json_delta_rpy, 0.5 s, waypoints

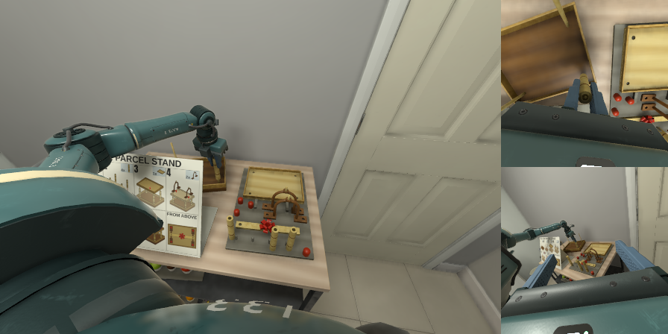R 343 -234 1201, 45 89 -7, 88 -45 -12, 110. L 494 477 946, 16 3 -99, 19 -98 0, 18. Base. Head 34 40. Camera 100 48 1411, 63 43 -65, 56 -83 0

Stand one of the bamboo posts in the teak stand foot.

{"right": {"position": {"x": -0.1, "y": 0.2, "z": 0.1}}, "left": {"position": {"x": 0.0, "y": 1.4, "z": -27.7}, "rotation": {"roll": 0.2, "pitch": 0.0, "yaw": 0.0}, "grip": 0.00}, "base": {"forward": 0.0, "left": -0.1, "turn_left": 0.0}, "head": {"pan": -0.2, "tilt": -0.1}}
